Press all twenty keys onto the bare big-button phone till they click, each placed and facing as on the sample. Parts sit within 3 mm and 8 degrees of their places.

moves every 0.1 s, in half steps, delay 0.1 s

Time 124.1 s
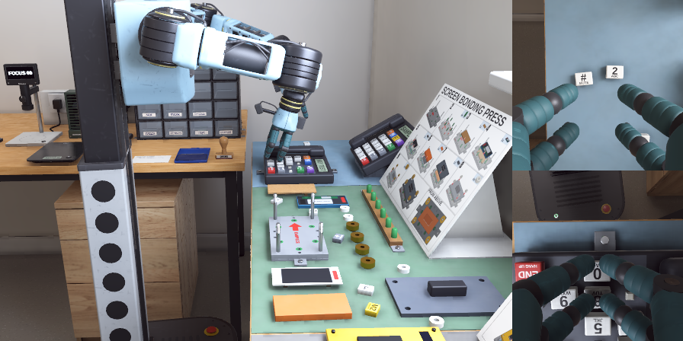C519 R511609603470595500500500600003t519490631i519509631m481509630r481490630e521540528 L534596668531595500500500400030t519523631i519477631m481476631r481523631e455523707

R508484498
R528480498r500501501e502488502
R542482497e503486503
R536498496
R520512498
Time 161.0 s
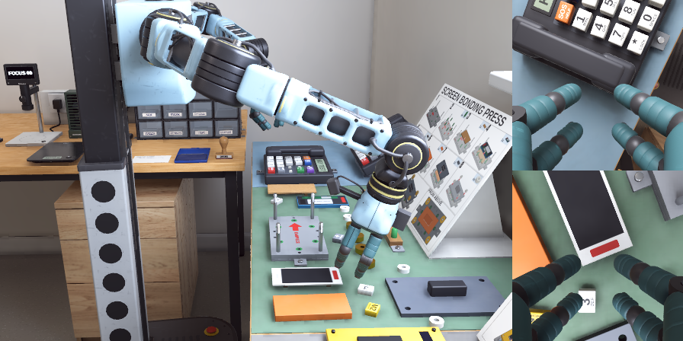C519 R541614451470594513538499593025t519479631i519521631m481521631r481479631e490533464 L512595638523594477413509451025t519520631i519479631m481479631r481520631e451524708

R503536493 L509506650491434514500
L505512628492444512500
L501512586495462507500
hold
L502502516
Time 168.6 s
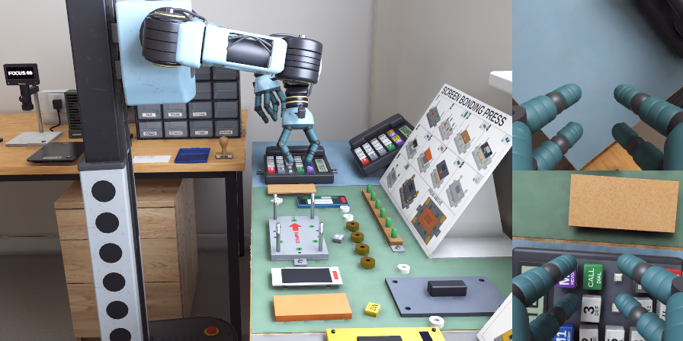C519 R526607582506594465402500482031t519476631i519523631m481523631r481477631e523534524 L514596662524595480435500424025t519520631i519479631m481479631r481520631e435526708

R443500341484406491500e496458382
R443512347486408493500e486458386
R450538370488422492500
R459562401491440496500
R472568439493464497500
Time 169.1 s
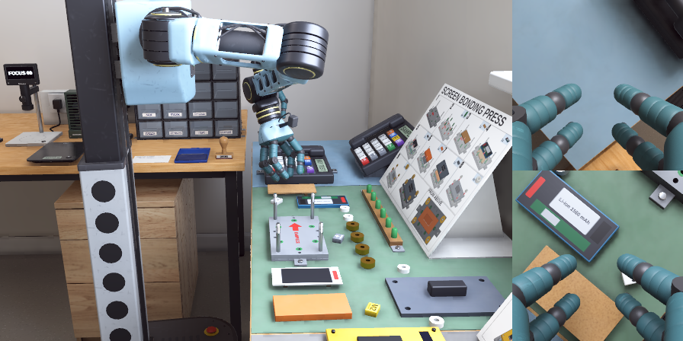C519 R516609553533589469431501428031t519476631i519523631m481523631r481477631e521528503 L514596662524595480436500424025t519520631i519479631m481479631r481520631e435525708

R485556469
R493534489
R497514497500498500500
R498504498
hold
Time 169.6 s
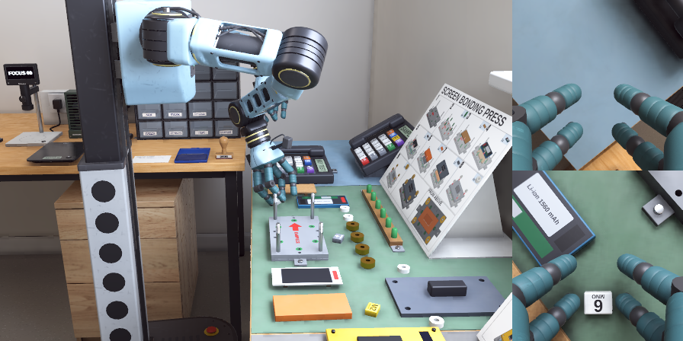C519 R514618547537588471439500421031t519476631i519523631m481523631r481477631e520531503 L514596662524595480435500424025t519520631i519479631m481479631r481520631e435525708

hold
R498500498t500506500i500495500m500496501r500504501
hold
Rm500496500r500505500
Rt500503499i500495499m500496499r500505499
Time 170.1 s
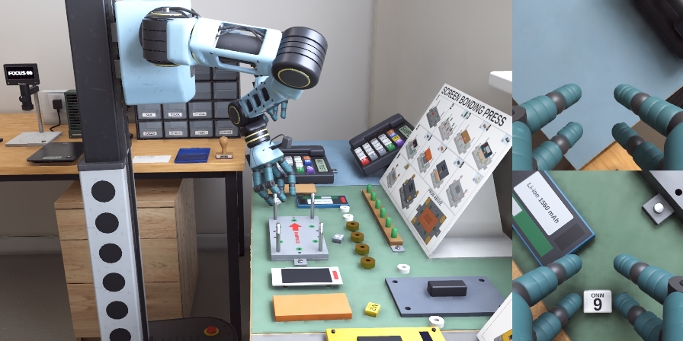C519 R514618547537588472439500420021t519482631i519519631m481520631r481479632e520531502 L514596662524595480436500424025t519520631i519479631m481479631r481520631e435525708

Rt500501500i500499500m500497500
hold
hold
R498488498m500497500r500503500
R500474502500506500500
R504444516498530500500m500497499
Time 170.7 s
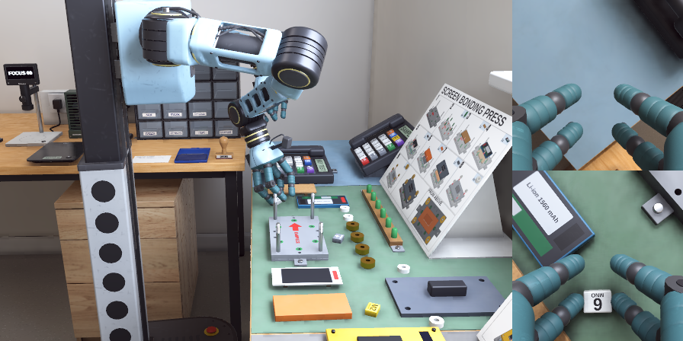C519 R514617547537588472439500420019t519482631i519518631m481519632r481481631e520530502 L514596662524595480436500424025t519520631i519479631m481479631r481520631e435525708

R507424531497558503500r500504500
R507430550495586505500r500504499
R508450562494604510500m500497499
R507474568496616511500m500496499
R508488570496620511500
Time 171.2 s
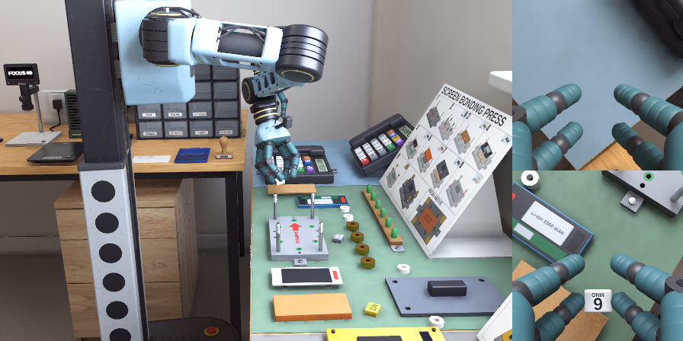C519 R515606555516588456409496458019t519482631i519518631m481519632r481481632e522532510 L514596662524595480436500424025t519520631i519479631m481479631r481520631e435525708

R508496570498620511500r500504499
R508498570500618510500m500495498r500504498e499532539
R508500572504618509500e498526525
R509500574506618509500r500505498
R509500574508618508500
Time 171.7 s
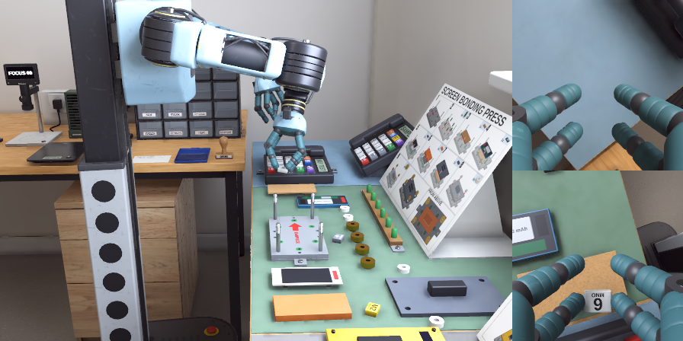C519 R516605570472588461409488540019t519482631i519518631m481519631r481481631e522539518 L514596662524595480436500424025t519520631i519479631m481479631r481520631e435526708

R511500573508618508500
R511500573510618506500
R511502573511616504500m500495499e491522469
R509506568511606502500
R507512558510590500500
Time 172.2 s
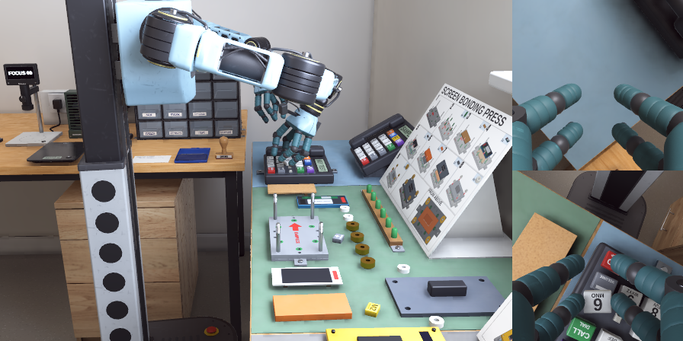C519 R518605587450587500468481593019t519482631i519518631m481519631r481481631e520544515 L514596662524595480435500424025t519520631i519479631m481479631r481520631e435526708

R504520536506558501500
R502524518504530499500r500506499
R499520504m500494498r500506498
hold
Rr500506498
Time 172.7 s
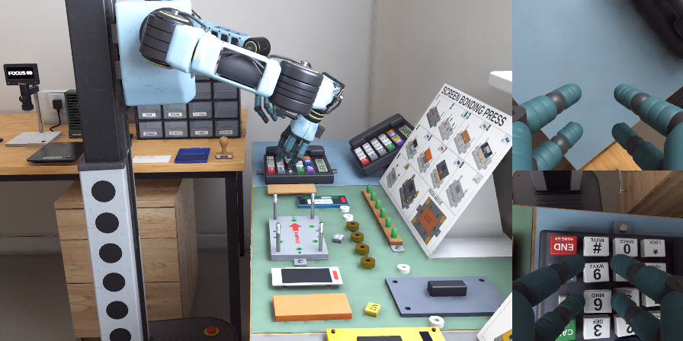C519 R519609593453586519500479598019t519482631i519518631m481519631r481481631e519547512 L514596662524595480436500424025t519520631i519479631m481479631r481520631e435526708

hold
hold
R499502496502500502500m500493498r500507498
R499504496503500503500
hold
hold
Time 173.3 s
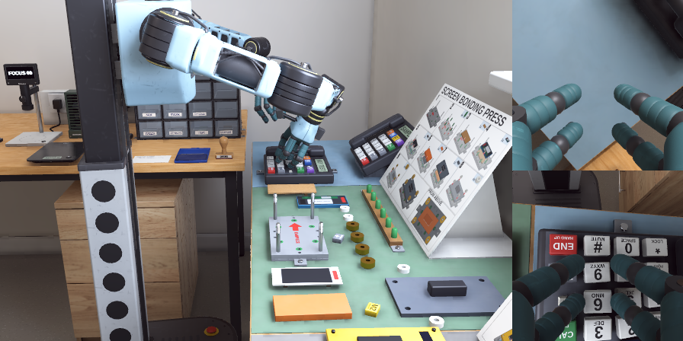C519 R519610593452586520500478597019t519482631i519518631m481519631r481481631e518548512 L514596662524595480435500424025t519520631i519479631m481479631r481520631e435526708

hold
hold
Rt500494500i500506500m500499499r500501499
R500498498500500502500m500500499r500500499
Rm500501499r500499499
R498500498500500500500m500501499r500499499
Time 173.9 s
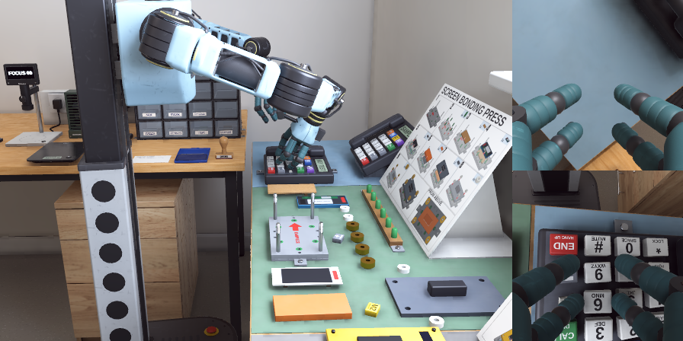C519 R519610593451585520500477597030t519477631i519523631m481520631r481480631e518548512 L514596662524595480436500424025t519520631i519479631m481479631r481520631e435526708

Rm500501499r500498500
R497498497m500502500r500498500
R497484497m500503501r500497501
R500472498
R500470498
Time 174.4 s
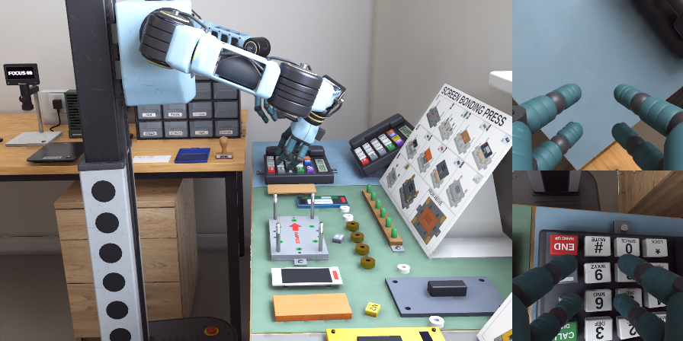C519 R519608593452585520500477597031t519476631i519524631m481522631r481478631e518547512 L514596662524595480435500424025t519520631i519479631m481479631r481520631e435526708

R500474498
hold
hold
hold
hold
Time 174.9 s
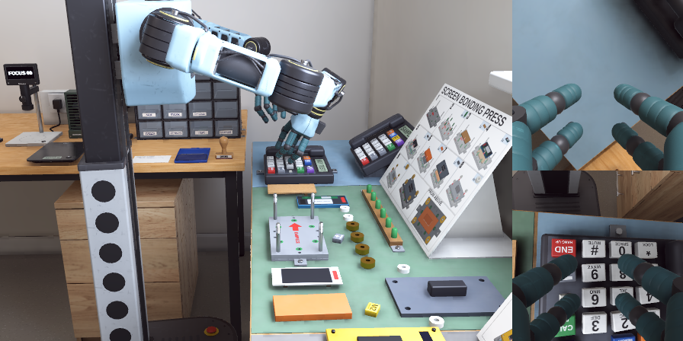C519 R519605593451585520500477597031t519476631i519524631m481523631r481477631e519546511 L514596662524595480436500424025t519520631i519479631m481479631r481520631e435526708

R500500502497502497500t500506500i500494500m500495500r500505500
R504500507493502495500
R505500511490502492500t500506500m500495500r500505500
R505500513490502492500t500506500i500494500m500495500r500505500
R505502513490502492500t500506500i500494500m500495500r500505500
R507502513492502492500t500506500i500494500m500495500r500505500
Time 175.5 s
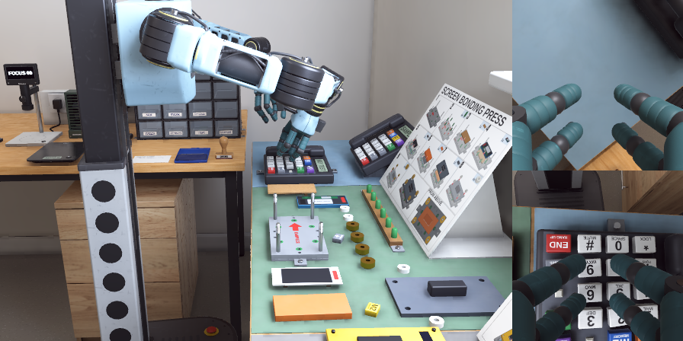C519 R520605595455588516501482598016t519484632i519517631m481517631r481483631e520545514 L514596662524595480436500424025t519520631i519479631m481479631r481520631e435526708

R507502513491500490500t500505500i500494500m500495500r500505500
R507502513491500490500i500495500m500495500r500505500
R507502515490500490500t500504498i500495498m500495498r500505498
R507502515490502492500t500510495i500486493m500487494r500513494
R506502515490502492500t500500499i500499500m500499500r500502500
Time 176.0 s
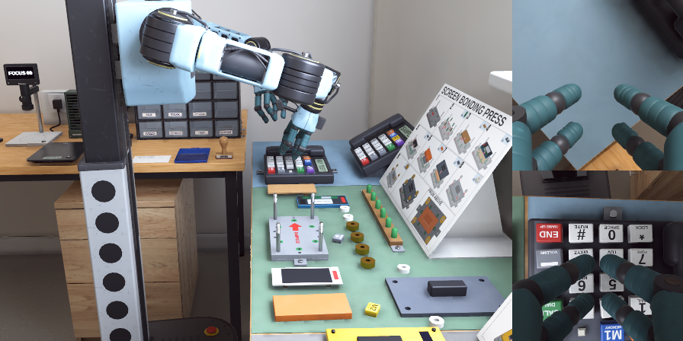C519 R522606598461591510500489599001t519492631i519509631m481510630r481490630e520543520 L514596662524595480435500424025t519520631i519479631m481479631r481520631e435526708

R505502513490502492500t500498501i500502501
R505502511490500490500t500497502m500503502r500497502e503484532
R507502513490500490500
R507502513491500490500
R507504513492500492500
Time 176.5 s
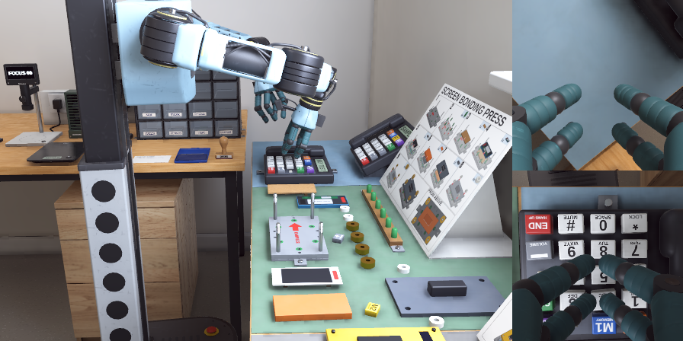C519 R524607601467594503500497600002t519491631i519509631m481509631r481491631e521541527 L514596662524595480436500424025t519520631i519479631m481479631r481520631e435526708

R504508507
R501514504497500497500
R500516500
R498512498
hold
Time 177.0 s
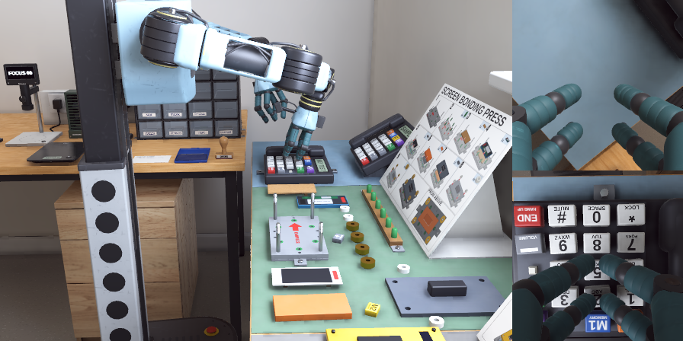C519 R525609603469595500500500600002t519491631i519509631m481509631r481491631e521541530 L514596662524595480435500424025t519520631i519479631m481479631r481520631e435526708

R497504497
hold
Rm500500501r500500501
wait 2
R498514498
R498522498
hold
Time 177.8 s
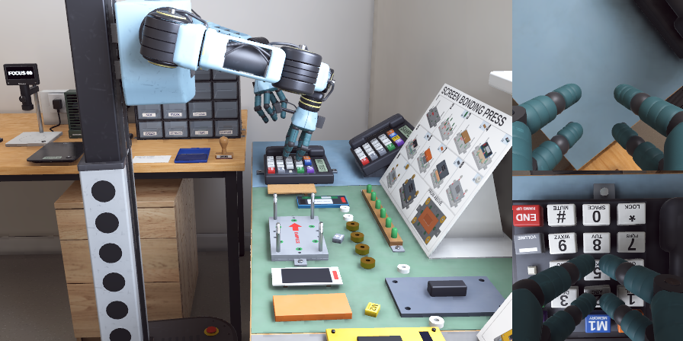C519 R525609603470595501500500600002t519491631i519509631m481509631r481491631e521541530 L514596662524595480436500424025t519520631i519479631m481479631r481520631e435526708

R497518497r500500501
R499500494m500501501
R499484486
R498480464m500501501
R497484441
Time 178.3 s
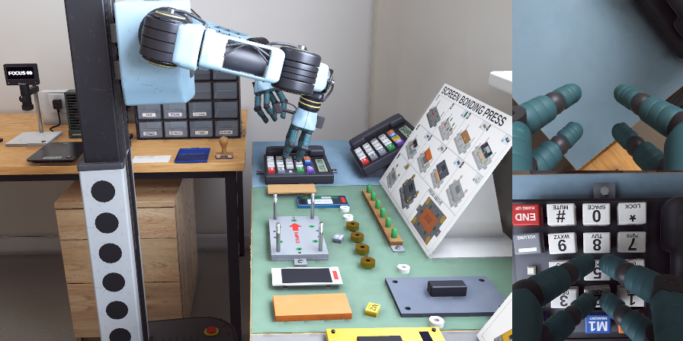C519 R525609602470595500501500600002t519491631i519509631m481510632r481491632e521541528 L514597662523595480436500424025t519520631i519479631m481479631r481520631e435526708

R496498446
R496510464m500500499r500500499
R499522486
R500530498
R500524500
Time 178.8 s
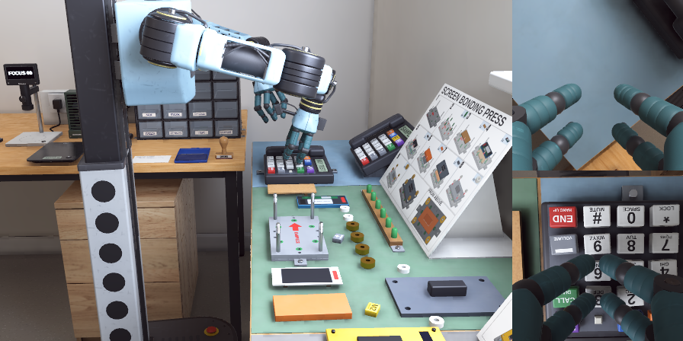C519 R524609594469595501500499600002t519491631i519509631m481509631r481491631e521541522 L514596662524595480436500424025t519520631i519479631m481479631r481520631e435526708

R497518497m500501501
R495500495m500502502r500496503e502494502
R490482494498500502500
R470480495m500503503r500495504
R452484497r500496503
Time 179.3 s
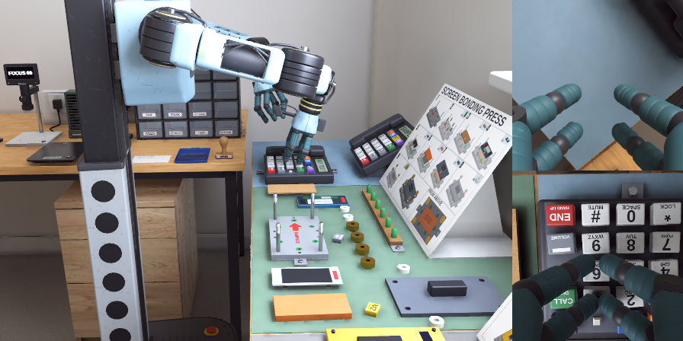C519 R524609595470595500500500600002t519491631i519509631m481509631r481491631e521540522 L514597662523595480436500424025t519520631i519479631m481479631r481520631e435526708

R454496498m500501500r500499500
R471510498m500499499r500501499
R489522498
R498530498
R500524498
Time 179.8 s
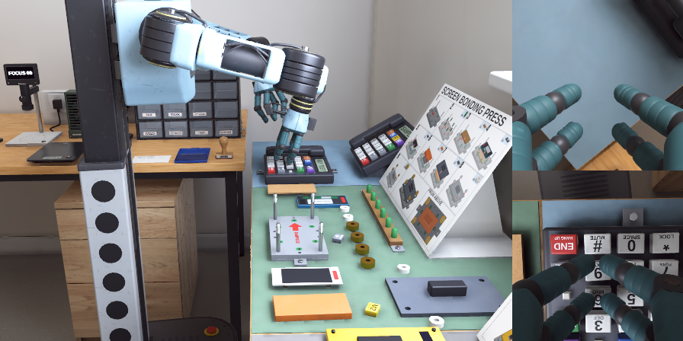C519 R518609595469595500500500600002t519491631i519509631m481509631r481491631e521541521 L514596662524595480436500424025t519520631i519479631m481479631r481520631e435526708

R497518497
R497496497
R493476497m500502502r500497502
R473472498m500502502
R448474497r500498501
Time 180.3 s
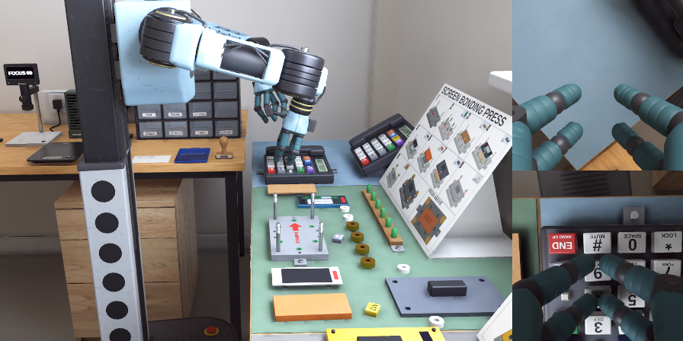C519 R518608595470595500500500600002t519491631i519509631m481509631r481491631e521541520 L514597662523595480436500424025t519520631i519479631m481479631r481520631e435526708

R427490496r500499500e501496494
R423504497m500499500r500501500
R444514498
R469520499r500501500
R489526498
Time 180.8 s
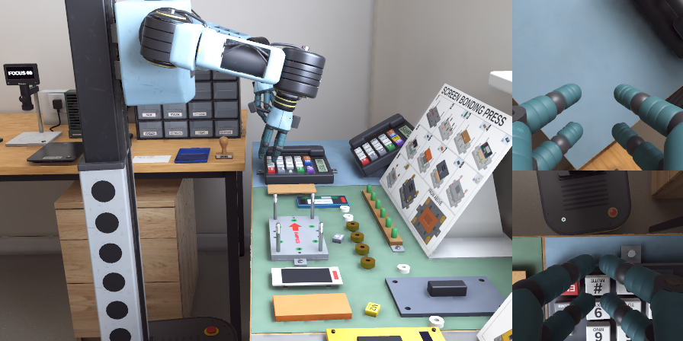C519 R506607595470595500500500600002t519491631i519509631m481510632r481490631e521541519 L514596662524595480436500424025t519520631i519479631m481479631r481520631e435526708

R495528497
R497524497
R497518497m500501500
R499498496
R498478502
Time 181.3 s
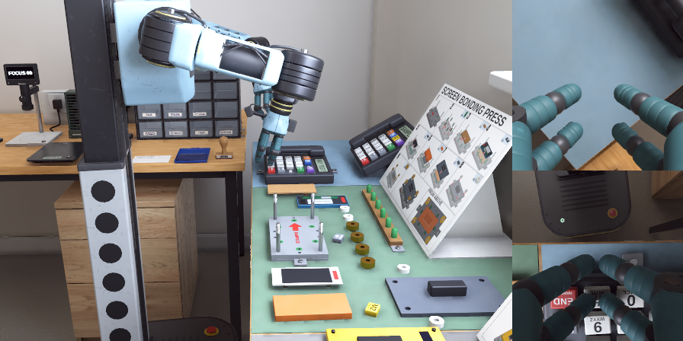C519 R505609595470596500500500600002t519491631i519509631m481509631r481491631e521542520 L513596662524595480436500424025t519520631i519479631m481479631r481520631e435526708

R498472529
R497476560
R496492583
R498504589
R499512566e490502566
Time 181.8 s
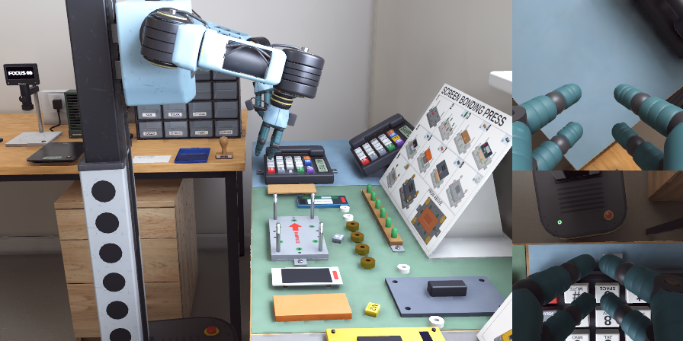C519 R505606602469595500500500600002t519491631i519509631m481510631r481491631e521542527 L514596662524595480435500424025t519520631i519479631m481479631r481520631e435526708

R500518535
R500526510
R500528498
R497524497
R499520496
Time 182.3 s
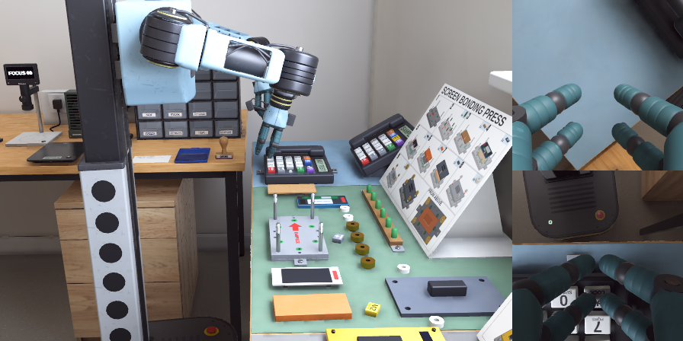C519 R505609611469595500500500600002t519491631i519509631m481510631r481491631e519543535 L514596662524595480435500424025t519520631i519479631m481479631r481520631e435526708

R502502498
R508484498m500499501
R526480498
R542482497
R538496495
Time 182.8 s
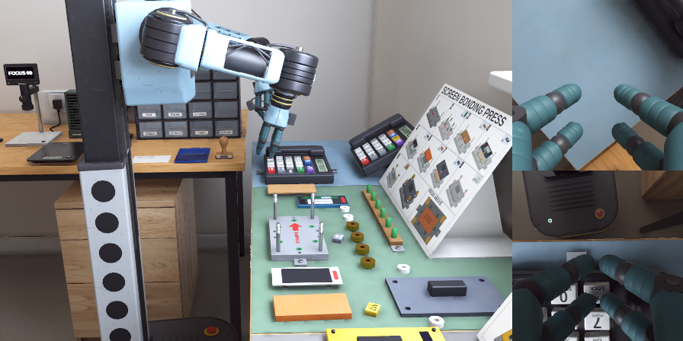C519 R507608611469595500500500600002t519491631i519509631m481509631r481491631e520542535 L514597662523595480436500424025t519520631i519479631m481479631r481520631e435526708

R522510497
R508524498
R502530498
R498524498
R498520498m500501500
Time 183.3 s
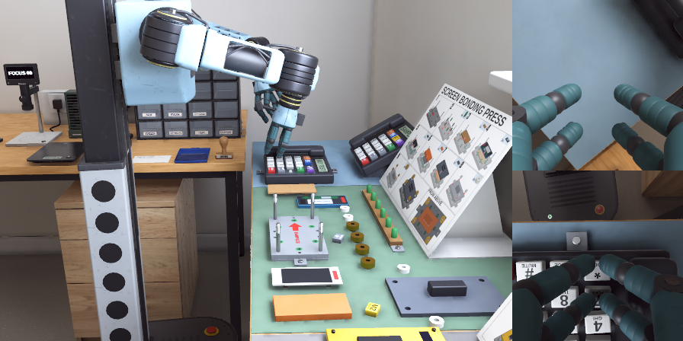C519 R512609611469595500500500600002t519491631i519509631m481508631r481490631e519543536 L513596662524595480436500424025t519520631i519479631m481479631r481520631e435526708

R498506498
R500492498
R500488498m500501501
hold
hold
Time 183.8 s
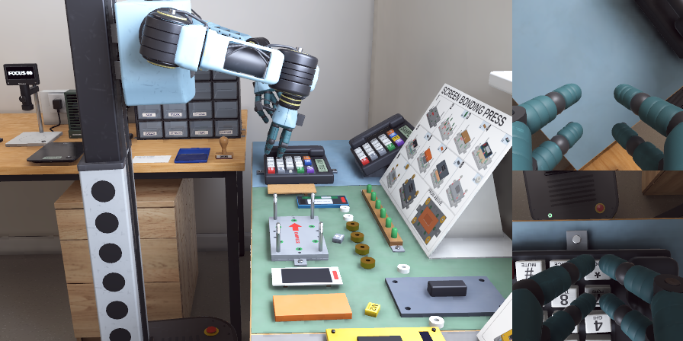C519 R512609611469595500500500600002t519491631i519509631m481510631r481491631e520543536 L514597662523595480435500424025t519520631i519479631m481479631r481520631e435526708

hold
hold
hold
R500486498t500488500i500512501m500511500r500488500
R500470492500500502500t500486500i500515501m500514500r500486500
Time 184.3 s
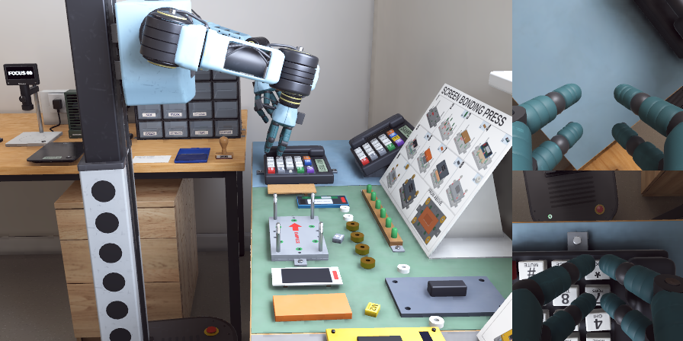C519 R512608611469595500500500600003t519490631i519509631m481510631r481491631e520542535 L514596662524595480436500424025t519520631i519479631m481479631r481520631e435526708

R507448457500504502500i500513500e515472456
R516436418501510504500e518468416
R528446379501514504500e513470378
R532462353499518506500e500480356
R535482340500518508500e484488350
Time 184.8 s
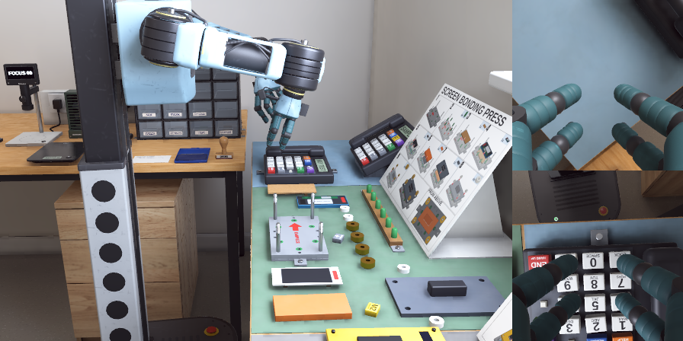C519 R514599601468595502504499600030t519477631i519523631m481523632r481477631e522538524 L514596662524595480435500424025t519520631i519479631m481479631r481520631e435526708

R535492338500518508500e470490349
R535496338500518508500e457490356
R535500338500518508500e447488364
R534500336500518508500e436486373
R536500336500518508500e431484386
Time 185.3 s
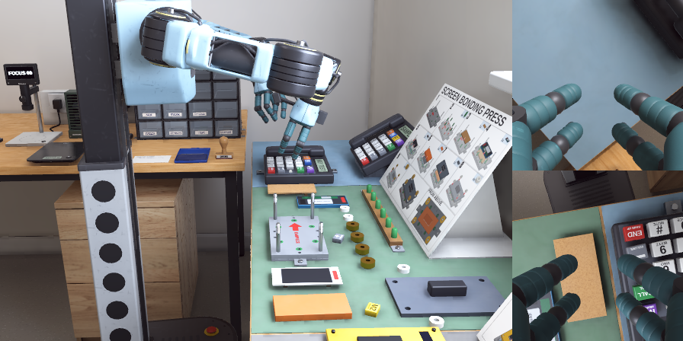C519 R522597566464593508519499598031t519477631i519524631m481524632r481477631e513535488 L514596662524595480435500424025t519520631i519479631m481479631r481520631e435526708

R536500336500520508500e428482400
R536500336500520508500
R536500336500518508500
R536500336499518506500
R536500336499518506500
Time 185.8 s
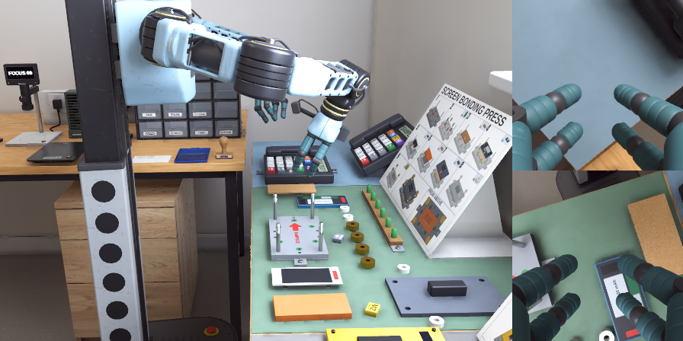C519 R529597534460590514532499595031t519477631i519524631m481524632r481477631e498532470 L514596662524595480435500424025t519520631i519479631m481479631r481520631e435526708

R535502338501518506500
R533518347501518506500
R528542362501516506500
R519584403
R510614446e520530518
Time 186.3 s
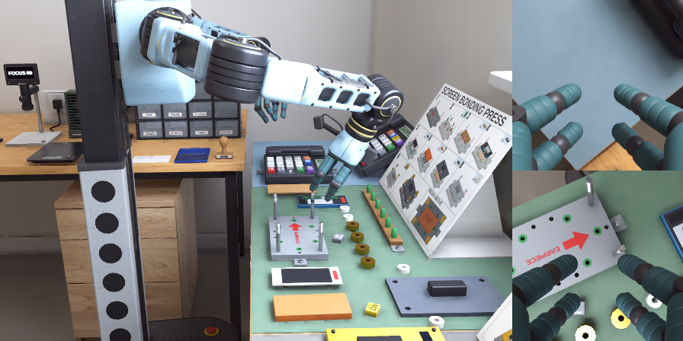C519 R536600503458588521543499590031t519477631i519524631m481524632r481477631e491532465 L514596662524595480435500424025t519520631i519479631m481479631r481520631e435526708

R502600481e520524518
hold
R498522498
hold
hold
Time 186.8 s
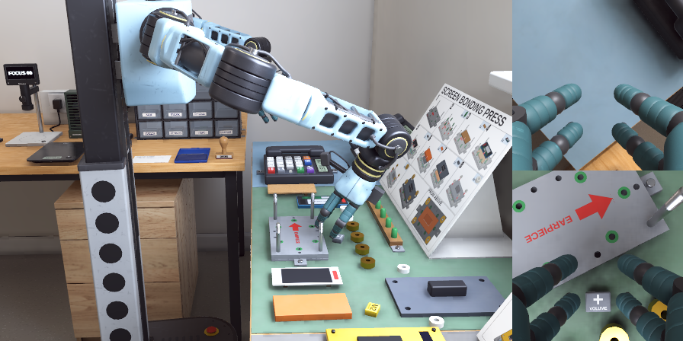C519 R537614499458588521544500590031t519477631i519524631m481524632r481477631e493535467 L514596662523595480435500424025t519520631i519479631m481479631r481520631e435526708

hold
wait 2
R498500502
hold
R498500502
hold
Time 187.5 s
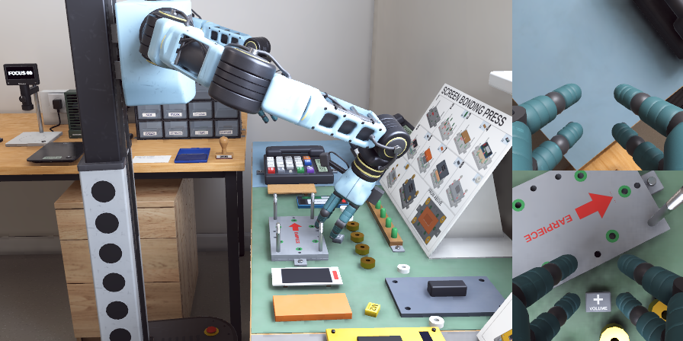C519 R537615499458588521544500590031t519477631i519524631m481524632r481477631e493535467 L514596662524595480435500424025t519520631i519479631m481479631r481520631e435526708

hold
R500514500
R502526498500498500500
R502526498
R502516498
hold
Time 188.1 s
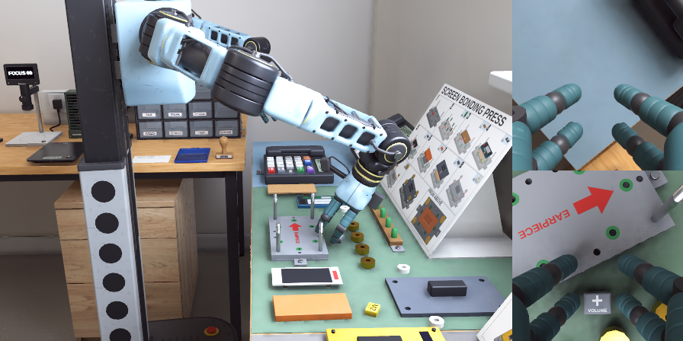C519 R538618499458588521544500590031t519477631i519524631m481524632r481477631e495536468 L514596662524595480436500424025t519520631i519479631m481479631r481520631e435526708

hold
hold
hold
R500502498t500505500i500495500m500494500r500505500
R502500498
hold
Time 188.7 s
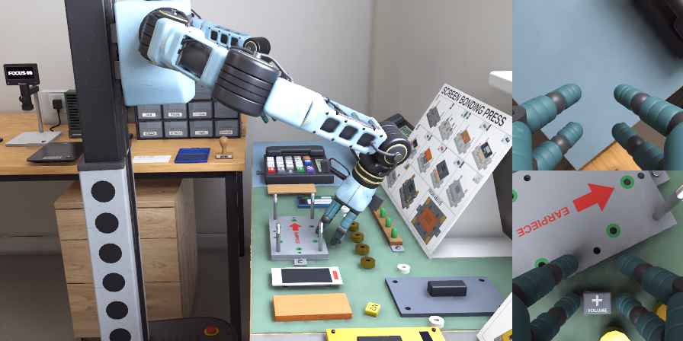C519 R538618499458588520543500590025t519480631i519521631m481521631r481479631e495536468 L514596662524595480436500424025t519520631i519479631m481479631r481520631e435526708

Rt500503499i500497499m500495499r500505499
Rt500503499i500497499r500504499
Rt500501500i500499500m500498500r500502500
Rm500498500r500502500
Rt500499501
R498494500t500499500m500498499r500503499
R498482500m500497499
R495450507500492500500
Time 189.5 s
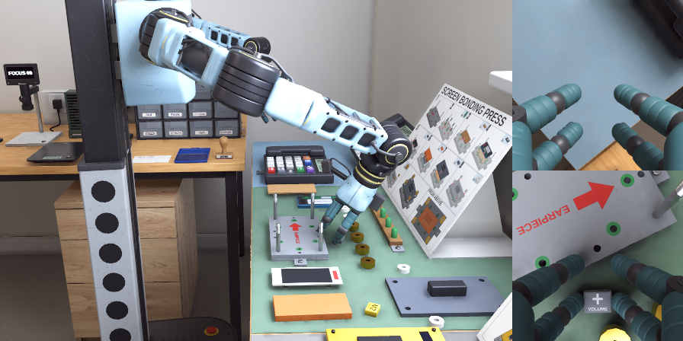C519 R538617499458588520543500590020t519482631i519518631m481519631r481481631e495536468 L514596662524595480435500424025t519520631i519479631m481479631r481520631e435526708

R494406518498476500500
R487386540496448501500r500503499
R480396566494416501500m500496499
R477428587492390502500r500504499e552484539
R475462598492376502500e566494557
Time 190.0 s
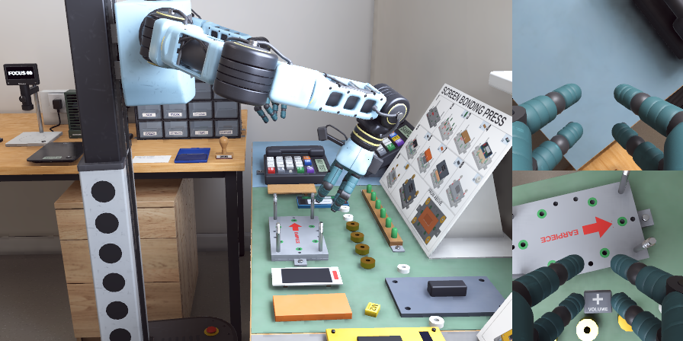C519 R536599507454589501506502600020t519482631i519518631m481519631r481481631e497532469 L514596662524595480436500424025t519520631i519479631m481479631r481520631e435526708

R476484602492372500500e571498568
R476494602491372498500e568504575
R476496602493372495500e562500574
R476498602495372495500m500495498r500505499e562484582
R478498603497372495500e556480582
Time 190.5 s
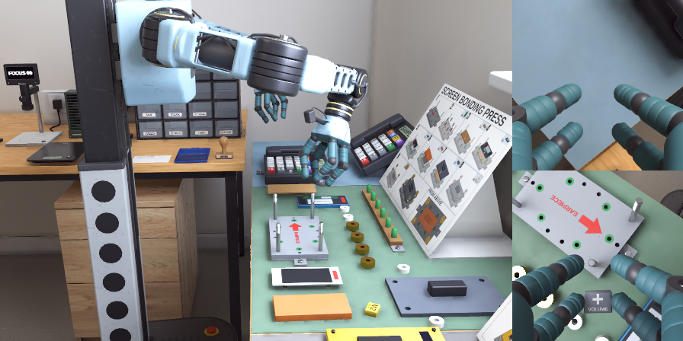C519 R532597527475588460425508566020t519482631i519518631m481519631r481481631e511531484 L514596662523595480435500424025t519520631i519479631m481479631r481520631e435526708

R480498603496372493500e550478583
R482500602498374492500m500495499e541486579
R481500605500374492500e534488576
R481500605503374493500e526486570
R481500607505372493500r500506499
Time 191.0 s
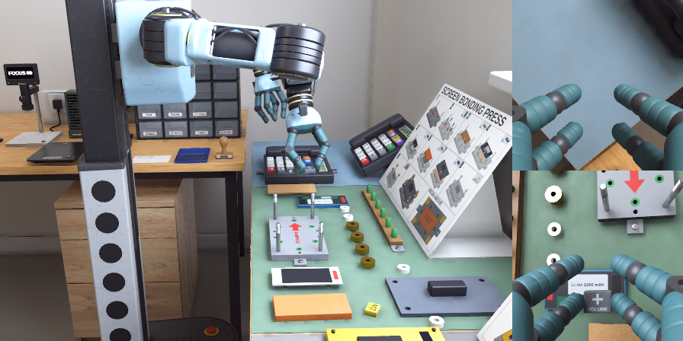C519 R530598549520587456403514482020t519482631i519518631m481519631r481481631e519528500 L514596662524595480436500424025t519520631i519479631m481479631r481520631e435526708

R484498608505372493500
R482500611506372492500m500494498
R482502611507372494500e507488521
R483508613509372496500
R482526602510382498500r500506498
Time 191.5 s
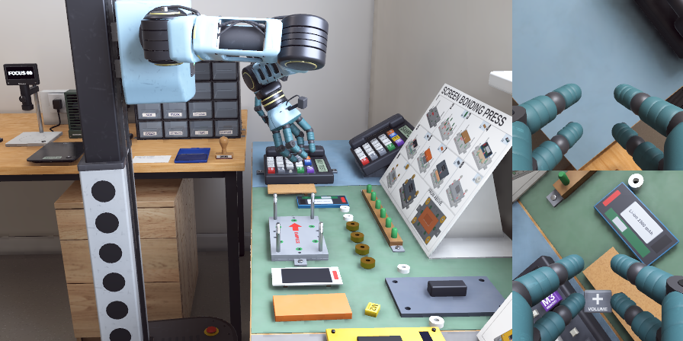C519 R527598572549587492454518413020t519482631i519518631m481519631r481481632e522524508 L514596662524595480436500424025t519520631i519479631m481479631r481520631e435525708

R487550585508402498500
R489562560506430499500
R493558532
R497540513504484501500r500507497
Rm500494498
